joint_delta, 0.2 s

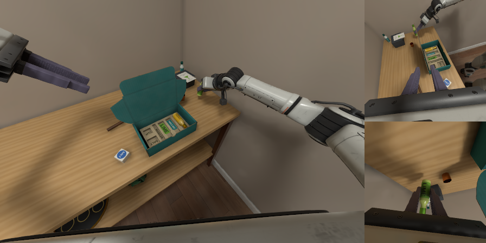R joints 67 33 -71 75 -130 46 -134, 730 -161 90, 70 24 -67, -10 97 24, 29. L joints 65 65 -33 99 -71 89 -35, 487 267 301, 28 -61 -74, -93 -37 -5, 34. Torso joints 393. Base. Head -4 50. Camera 147 -5 508, 64 -5 -77, -7 -100 0

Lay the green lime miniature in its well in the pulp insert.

R489567548615608594616494 B500500500
